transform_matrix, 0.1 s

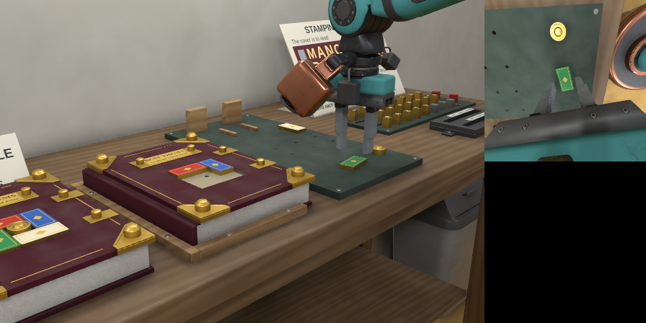R 587 -49 39, 0 0 -100, -99 -16 0, 39. Base. Camera 78 704 315, 68 -65 -32, -69 -72 -1
matrix: 0.158 -0.987 -0.005 0.587 -0.987 -0.158 0.000 -0.049 0.000 0.005 -1.000 0.039; gripper: 0.039
base: 0.000 0.000 0.000

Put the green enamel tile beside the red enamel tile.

matrix: 0.159 -0.987 -0.004 0.587 -0.987 -0.159 0.000 -0.049 -0.001 0.004 -1.000 0.028
